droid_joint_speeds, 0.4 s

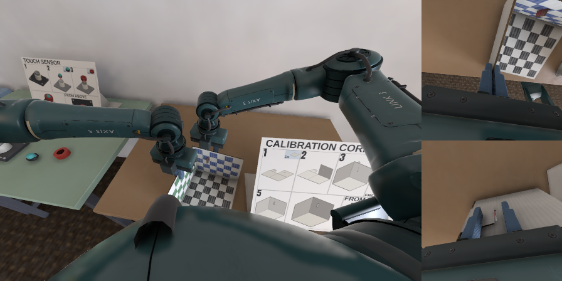R joints 92 29 -110 102 -93 71 105, 435 -100 112, 1 0 -100, -54 -84 -1, 37. L joints 92 17 -104 110 -94 78 -118, 359 14 140, 2 2 -100, -52 -85 -3, 3. Torso joints 486. Base. Camera 105 -20 562, 64 -17 -75, -25 -97 0

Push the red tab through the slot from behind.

[0.02, 0.05, 0.03, -0.15, 0.07, 0.04, -0.21, 0.67, 0.00, 0.00, 0.00, 0.00, 0.00, 0.00, 0.00, 1.00, 0.000, 0.000, 0.000, 0.000]
